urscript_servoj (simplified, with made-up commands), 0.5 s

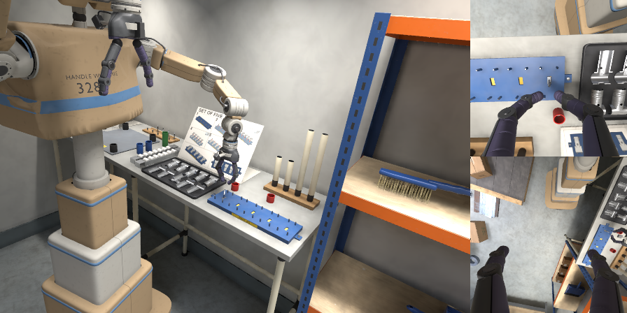R joints 149 12 -120 86 -84 57 61, 364 -188 533, 0 0 -100, 0 100 0, 126, tips 0 -74 146, 0 74 147. L joints 76 28 -100 69 -69 -6 118, 435 284 101, 0 0 -100, -97 22 0, 17, tips 0 17 146, 0 -16 147. Torso joints 689. Base. Camera 841 -726 670, -32 86 -39, 91 39 10
right: servoj([2.6005, 0.2087, -2.1012, 1.5050, -1.4709, 1.0014, 1.0625])
right: rq_move(0)
right: set_thumb([0.000, -0.074, 0.146])
right: set_index([0.000, 0.074, 0.147])
left: servoj([1.3185, 0.4931, -1.7463, 1.1979, -1.2117, -0.1016, 2.0510])
left: rq_move(222)
left: set_thumb([0.000, 0.017, 0.146])
left: set_index([0.000, -0.016, 0.147])
set_torso([0.689])
set_base([0.000, 0.000, 0.0000])

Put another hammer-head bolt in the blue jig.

right: servoj([2.6087, 0.2202, -2.0857, 1.5266, -1.4733, 0.9975, 1.0790])
left: servoj([1.3183, 0.5056, -1.7421, 1.2262, -1.2137, -0.1123, 2.0642])
left: rq_move(221)
set_base([-0.038, 0.007, 0.0000])
